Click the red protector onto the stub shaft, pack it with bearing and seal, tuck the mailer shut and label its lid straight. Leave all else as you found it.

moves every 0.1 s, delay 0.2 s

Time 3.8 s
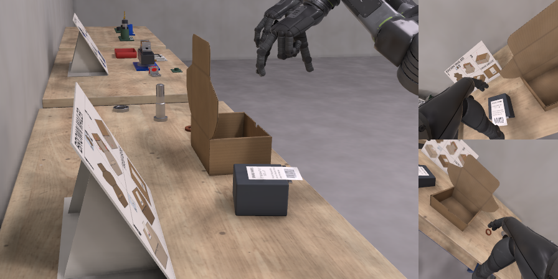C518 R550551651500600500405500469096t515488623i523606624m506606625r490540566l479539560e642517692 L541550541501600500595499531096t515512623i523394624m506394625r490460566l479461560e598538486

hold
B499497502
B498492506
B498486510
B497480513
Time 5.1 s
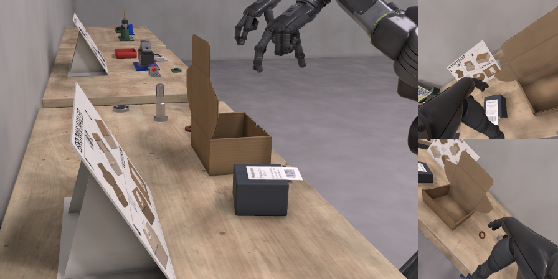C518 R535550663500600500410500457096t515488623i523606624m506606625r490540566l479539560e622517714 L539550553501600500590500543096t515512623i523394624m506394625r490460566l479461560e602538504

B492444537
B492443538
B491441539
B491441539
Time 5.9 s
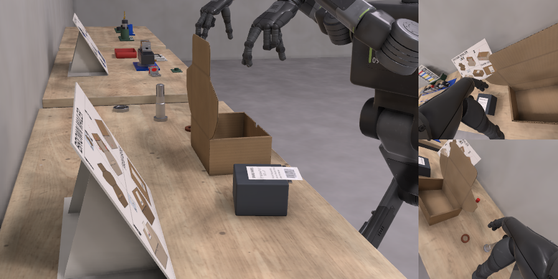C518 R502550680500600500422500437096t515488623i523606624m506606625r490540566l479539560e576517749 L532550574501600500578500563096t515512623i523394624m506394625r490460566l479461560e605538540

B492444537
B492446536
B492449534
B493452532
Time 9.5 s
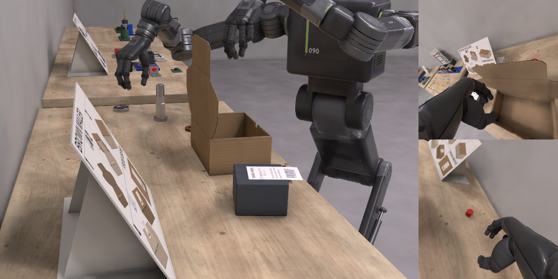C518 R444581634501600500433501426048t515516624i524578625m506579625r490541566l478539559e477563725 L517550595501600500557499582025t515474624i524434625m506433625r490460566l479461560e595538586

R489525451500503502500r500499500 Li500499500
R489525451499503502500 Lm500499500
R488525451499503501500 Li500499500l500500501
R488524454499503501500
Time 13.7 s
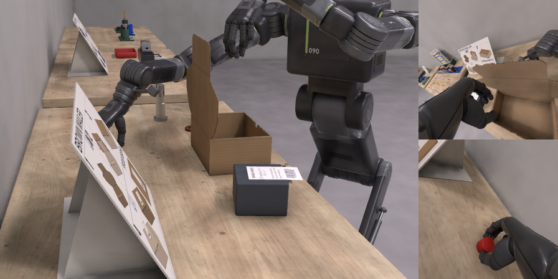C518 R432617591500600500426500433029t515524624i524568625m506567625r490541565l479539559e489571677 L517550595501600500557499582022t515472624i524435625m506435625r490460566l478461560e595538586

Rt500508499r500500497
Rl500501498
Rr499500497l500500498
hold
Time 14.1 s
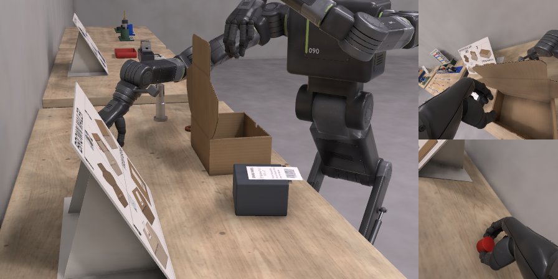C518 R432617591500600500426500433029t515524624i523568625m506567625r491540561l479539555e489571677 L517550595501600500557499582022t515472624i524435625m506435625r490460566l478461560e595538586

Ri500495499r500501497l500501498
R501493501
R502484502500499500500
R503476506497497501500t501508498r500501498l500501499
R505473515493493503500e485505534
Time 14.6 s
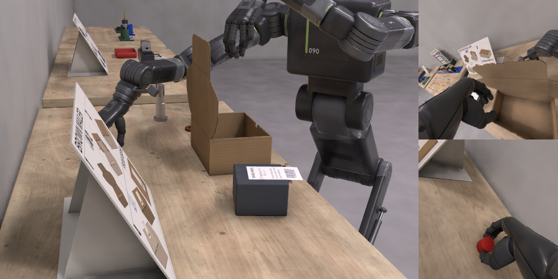C518 R432617591500600500426500433029t515524624i524568625m506567625r490541558l479540552e489571677 L517550595501600500557499582022t515472624i524435625m506435625r490460566l478461560e595538586

R506473524490490504500t501509498m500496499r499501499
R508472528487488505500t501510498i499494499r499501499
R508472529486487505500t502511497m500495498
R509473528487487505500
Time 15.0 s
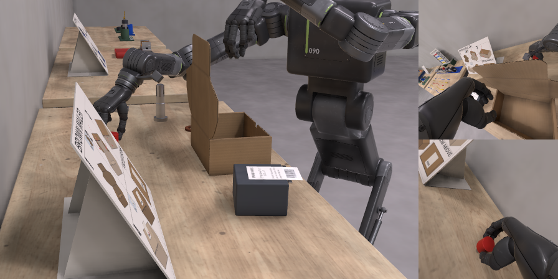C518 R433607596497600492432492427029t515524624i524568625m506567625r490542556l478541551e484572689 L517550595501600500557499582022t515472624i524435625m506435625r490460566l478461560e595538586

R510472531486487505500t502511498i499493498
R511472535486488505500t501511498
R513472543486490505500
R517475548487494504500
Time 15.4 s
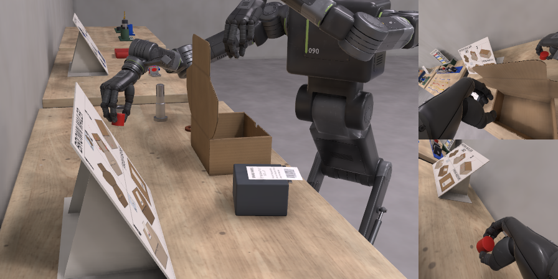C518 R437596607492596472447472420028t516525624i524568626m506567625r490543556l478542551e481575711 L517550595501600500557499582022t515472624i524435625m506435625r490460566l478461560e596538586

R520480551490498502500
R521484552492502501500e508458570
R519487545494503500500e507442560
R516491531496502500500e505441541
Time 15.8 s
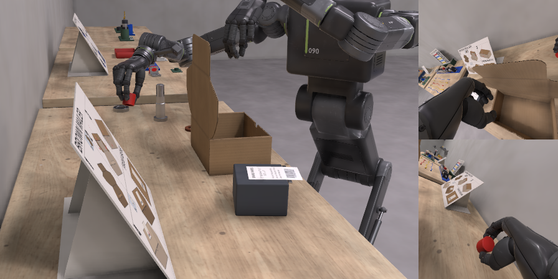C518 R443586625489589455456455422028t515524624i524567625m506566625r490543556l478542551e482569739 L517550595501600500557499582022t515472624i524435625m506435625r490460566l478461560e596538586

R509494521497502500500e503441524
R509495515e502438511
R511495513499500499500e503443506
R511496515499500499500e506459506
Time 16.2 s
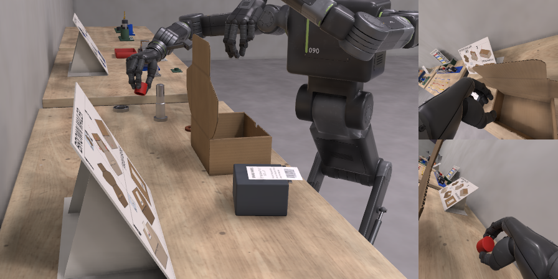C518 R448582639486585450454449427028t515524624i524567625m506566625r490543556l478542551e485547756 L517550595501600500557499582022t515472624i524435625m506435625r490460566l478461560e596538586

R508495518498501499500e510474512
R509493522497502500500e513481515
R512493527497503500500e518484522
R514492531496503500500e522485525
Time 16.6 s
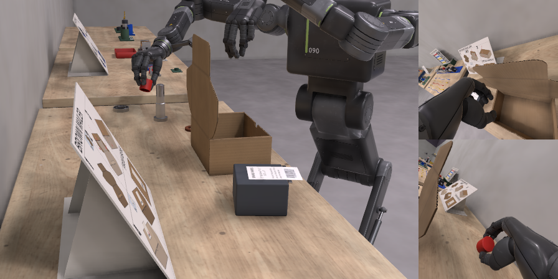C518 R452581644486584448453448428028t515524624i524567625m506566625r490543556l478542551e487530759 L517550595501600500557499582022t515472624i524435625m506435625r490460566l478461560e596538586

R516492536496503500500e528488531
R519490543495504500500e538492539
R522488550494504500500e549501544
R523488552494505500500e559511548
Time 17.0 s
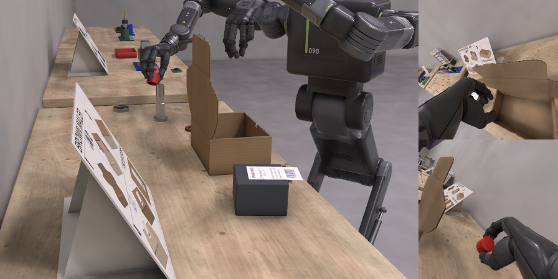C518 R457578656483581444451444433028t515524624i524567625m506566625r490543556l478542551e496524769 L517550595501600500557499582022t515472624i524435625m506435625r490460566l478461560e596538586

R521490549496506498500e560511540
R517493545501508496500
R509498535507509494500
R500502520511509493500
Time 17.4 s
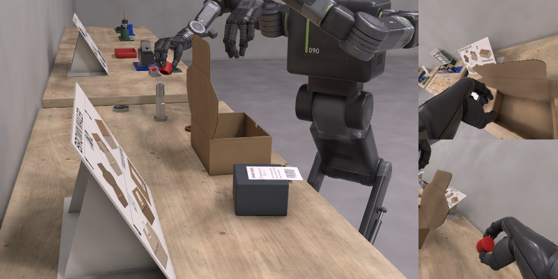C518 R465573677478577439446439442028t515524624i524567625m506566625r490543556l478542551e518525787 L517550595501600500557499582022t515472624i524435625m506435625r490460566l478461560e596538586

R494506508514509492500
R491508502515509491500
R490508500515509491500
R490508499515509491500
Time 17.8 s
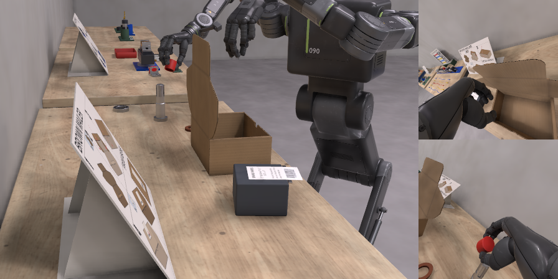C518 R467574688479585452433452443028t515524624i524567625m506566625r490543556l478542551e525507784 L518549596500600500557500582022t515472624i524435625m506435625r490460566l478461560e596538586

R491508499515509492500
R491509500515509492500
R490509500515509492500e488468442
R490509500515508491500e489474441
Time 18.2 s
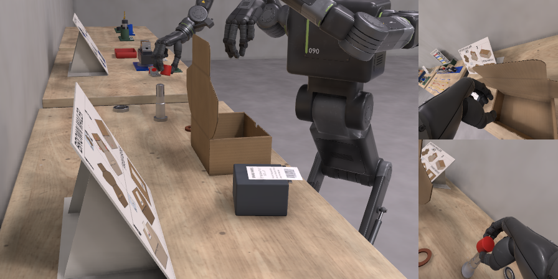C518 R463578689487596474421474445028t515524624i524567625m506566625r490543556l478542551e518484763 L517550595501600500557500582022t515472624i524435625m506435625r490460566l478461560e595538586

R491508500513507492500e491482450
R494505500510506495500e493492468
R497503500506504497500e495499486
R500500500503502498500
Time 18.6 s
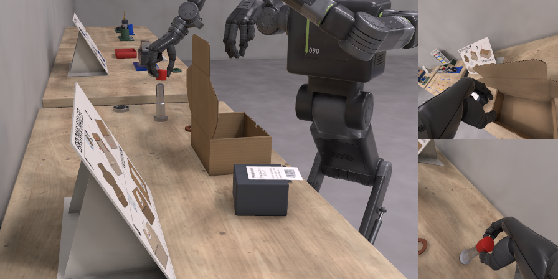C518 R459583690497600494413495451028t515524624i524567625m506566625r490543556l478542551e513473739 L517550595501600500557500582022t515472624i524435625m506435625r490460566l478461560e596538586

R501499501
hold
R502499500
hold
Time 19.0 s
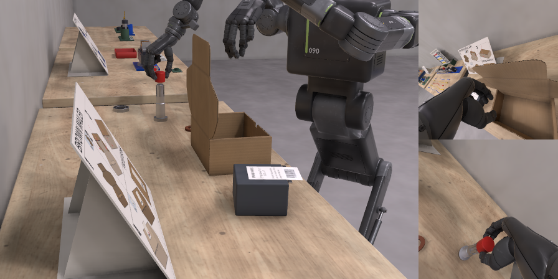C518 R458584690500600500411500454028t515524624i524567625m506566625r490543556l478542551e512472734 L517550595501600500557499582022t515472624i524435625m506435625r490460566l478461560e595538586

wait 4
Rt500512497m500497499
hold
hold
R501500499t502519495i498490497m500493498r500500501e497504506
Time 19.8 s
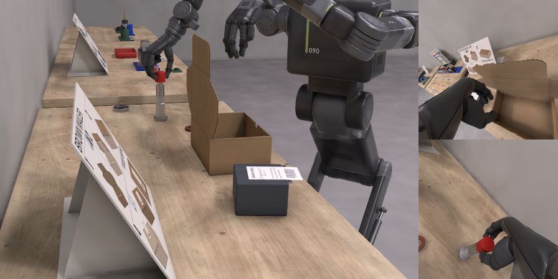C518 R458584690500600500411500454028t515524624i524567625m506566625r490543556l478542551e512472735 L517550595501600500557499582022t515472624i524435625m506435625r490460566l478461560e596538586

R501503499t504529490i498484495m500487495e494506509
R501504500t504533488i498482494m500485494
R500505501r500501499
R501505500i497482494
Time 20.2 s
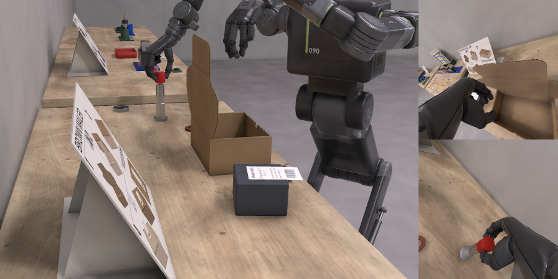C518 R458584690500600500411500454027t514525624i524567625m506566625r490543557l478542551e511474736 L517550595501600500557499582022t515472624i524435625m506435625r490460566l478461560e596538586

R501505500t504529490i496484495m499487495
R502505500t504523493i497487496m499490497l500500499
R501505500
R501504500
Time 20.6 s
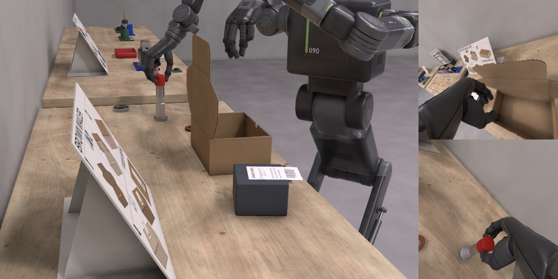C518 R458587690500600500411500454026t514526624i525567625m507566625r490543556l478542551e508476738 L517550595501600500557499582022t515472624i524435625m506435625r490460566l478461560e596538586

R501504500
R501505500
R501505500
R501505500
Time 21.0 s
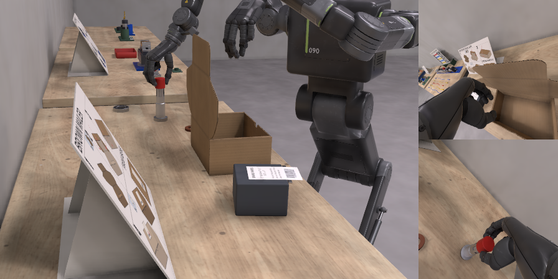C518 R458589690500600500411500454027t515525624i524567625m506566625r490543556l478542550e506478740 L517550595501600500557499582022t515472624i524435625m506435625r490460566l478461560e596538586

R501505500
R501505500
R501505500
R501505500
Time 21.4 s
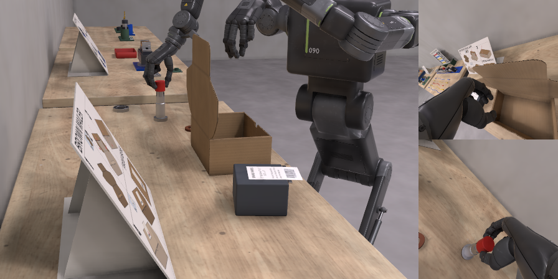C518 R458592690500600500411500454027t515525624i524567625m506566625r490543556l478541550e504481741 L517550595501600500557499582022t515472624i524435625m506435625r490460566l478461560e596538586

R501504500
R502505500t504527491i498485495m499489495
R501507500t505530490i497483495m499487495
R501509500t505533487i497482494m499486494
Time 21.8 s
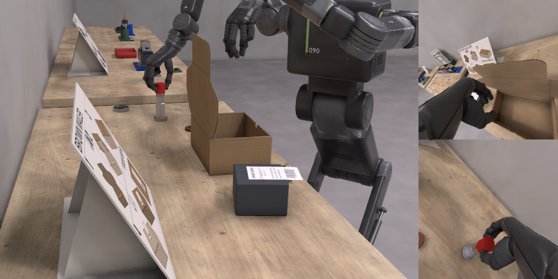C518 R458593690500600500411500454026t515525624i524567625m506566625r490543556l478541550e502483742 L517550595501600500557500582022t515472624i524435625m506435625r490460566l478461560e596538586

R500499500500500500500m500487495
R501499500t504533487i498483495m500486494
Rt504533488
hold
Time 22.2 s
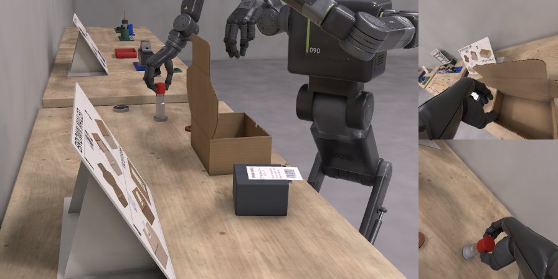C518 R458594690500600500411500454026t515526624i524567625m505565624r490543556l478541550e502483743 L518550595501600500557500582022t515472624i524435625m506435625r490460566l478461560e595538586

hold
hold
hold
R501498500
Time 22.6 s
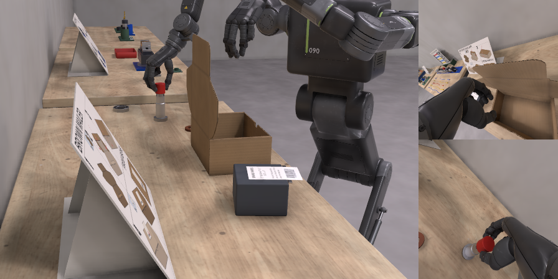C518 R458594690500600500411499454026t515525624i525567625m506565624r490543556l478541550e502483743 L517550595501600500557500582022t515472624i524435625m506435625r490460566l478461560e595538586

R501496500
R501495500
hold
hold
hold
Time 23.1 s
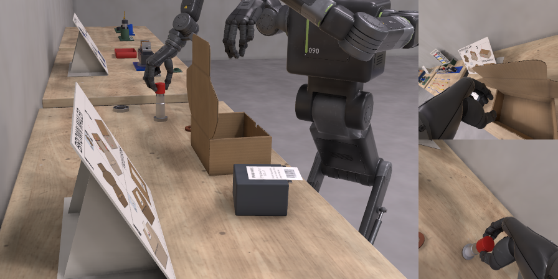C518 R458593690500600500411500454026t515526624i525567625m506565625r490543556l478541550e503483743 L517550595501600500557499582022t515472624i524435625m506435625r490460566l478461560e596538586

R502498500
hold
hold
hold
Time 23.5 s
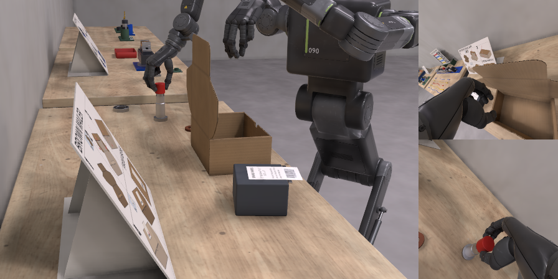C518 R458593690500600500411500454026t515526624i525567625m506565625r490543556l478541550e503483743 L517550595501600500557499582022t515472624i524435625m506435625r490460566l478461560e596538586

R501499500
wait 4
Rt502517495i498491497m500492497
Rt500501500i500499500m500499500
Rt500499500i500501500m500501500
Rt500499500i500502500m500502500
Rt500499500i500502500m500502500
